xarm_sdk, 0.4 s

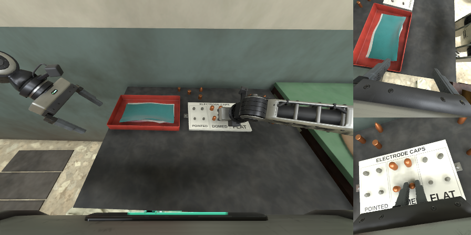R 448 -219 32, 52 -1 -85, -2 -100 0, 17. L 369 295 145, -3 -57 -82, -100 6 0, 109. Base. Head 0 52. Camera 115 0 459, 61 0 -79, 0 -100 0
right.set_servo_cartesian([447.7, -218.7, 31.7, -179.8, -31.2, -1.5])
right.set_gripper_position(129)
left.set_servo_cartesian([368.8, 295.5, 145.3, -179.7, -34.8, -93.7])
left.set_gripper_position(841)
base.move(0.0, 0.0, 0.0)
head.move(-0.1, 52.1)

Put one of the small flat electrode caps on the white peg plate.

right.set_servo_cartesian([447.5, -218.5, 45.8, -179.8, -31.2, -1.5])
right.set_gripper_position(233)
left.set_servo_cartesian([369.1, 295.2, 145.1, -179.8, -34.8, -93.7])
head.move(-0.1, 52.0)
